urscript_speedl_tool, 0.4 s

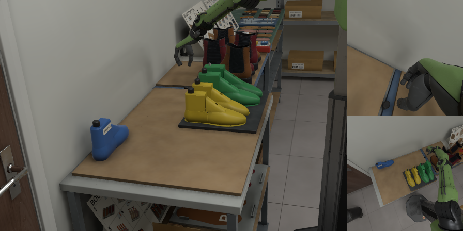R 11 611 1959, 0 100 0, -88 0 47, 32, tips 14 23 125, 24 70 126, 6 70 125, -10 41 66. Base. Camera 746, -3 41 91, 100 7 0

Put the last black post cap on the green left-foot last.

speedl(in_tool([-0.003, -0.011, 0.020, 0.00, -0.02, -0.02]), a=5)
rq_move(171)
set_thumb([0.000, 0.000, 0.000])
set_index([0.000, 0.000, 0.000])
set_middle([0.000, 0.000, 0.000])
set_ring([0.000, 0.000, 0.000])
set_base([0.000, 0.000, 0.000])
